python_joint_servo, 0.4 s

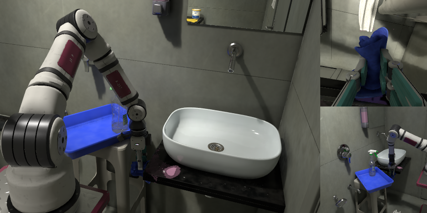R joints -18 58 -34 116 69 26 11, 753 -94 677, 1 -8 -100, 98 20 0, 18. Torso joints 337. Camera -118 -404 1382, 87 24 -43, 29 -96 5
arm.servo_j([-0.316, 1.009, -0.596, 2.030, 1.197, 0.447, 0.188])
arm.gripper.move(0.018)
torso.move(0.337)

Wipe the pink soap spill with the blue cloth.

arm.servo_j([-0.336, 0.971, -0.627, 2.057, 1.163, 0.462, 0.213])
arm.gripper.move(0.010)
